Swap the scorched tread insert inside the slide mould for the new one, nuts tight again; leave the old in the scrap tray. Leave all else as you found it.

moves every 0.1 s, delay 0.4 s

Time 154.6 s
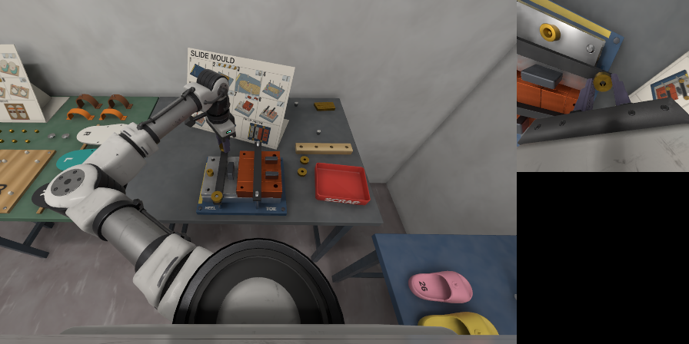C555 R472634365500600499428500569031e423582289 E500554

R501499500501441500500
R500499500501441500500
R500499500501442500500e500504499
R500499500501441500500
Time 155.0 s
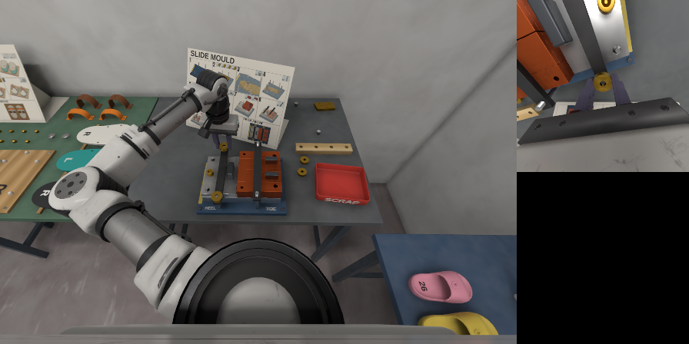C555 R472634365500600499400500492031e424584289 E500554

R500499500502441500500e500504499
R500499500501441501500
R500499500501441500500e501505500
R500499500502441500500
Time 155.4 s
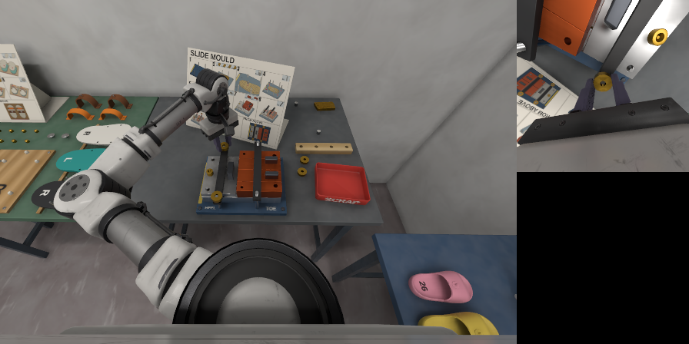C555 R472634365500600499439499420031e424586289 E500554

R500499500501445500512e501505500
R500499500501465500500
R500499500501486501500
hold
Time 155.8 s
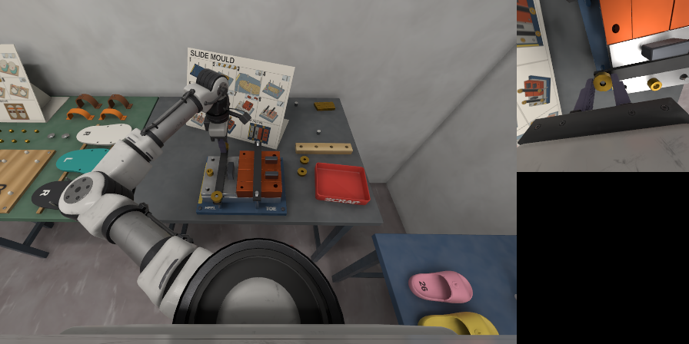C555 R472634365500600499520499402031e424588289 E500554

hold
hold
R500500500500504500500
R500500500500523500500
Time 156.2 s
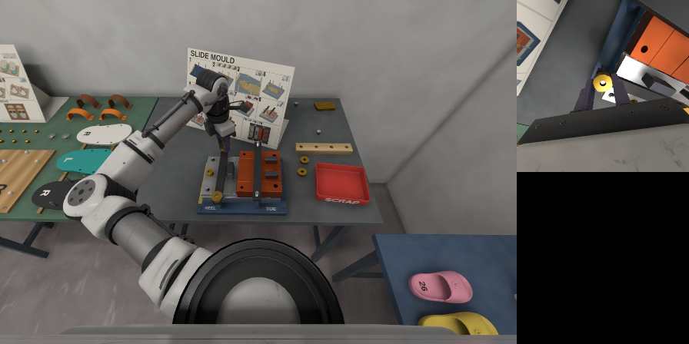C555 R472634365500600499558500419038e425589290 E500554

R500500500500545500500e498494499
R500500500500557500500
R500500500499559500500e499493500
R501500500499559500500
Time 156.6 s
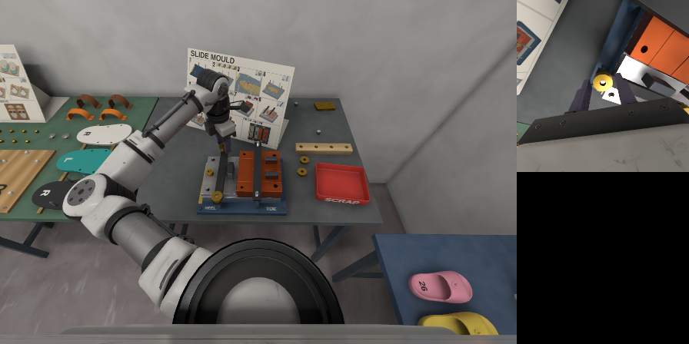C555 R472633365500600500557500418043e425589290 E500554

R500500500499559500500e499493500
R500500500500559500500
R499500500500558501500e499493500
R500500500500558501500
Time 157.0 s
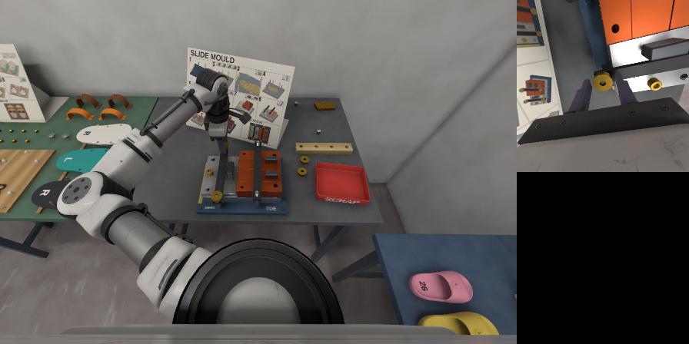C555 R472633365500600500477500403043e424586289 E500554

R500500500499559500500e500494501
R500500500499559500500
R500500500499559500500e500494501
R500500500500559501500
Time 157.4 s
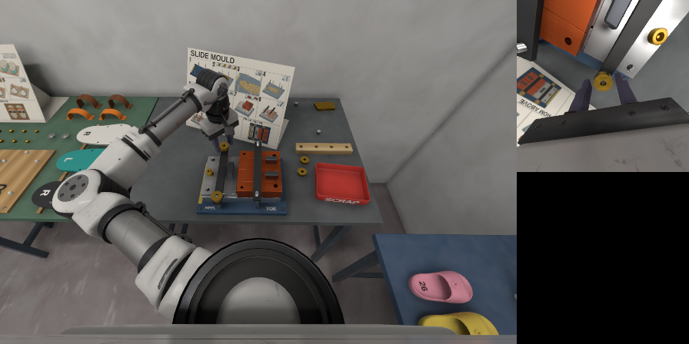C555 R472633365500600500412500452043e424584289 E500554

R500500500500559501500
R500500500500559500500e499497499
R500500500499559500500
R500500500499559500500e500493501
